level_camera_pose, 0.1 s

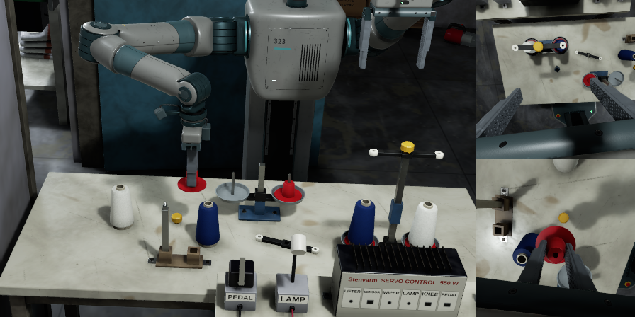R -83 1009 1622, 0 100 -1, 1 1 100, 34. L 384 631 1553, 0 100 0, -100 0 -9, 128. Base. Camera 1169, 2 50 86, 100 -4 0
R479752655500600499501501600034 L596658638500600500400500491128 B500500500

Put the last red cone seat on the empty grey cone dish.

R494746664500600500501500600029
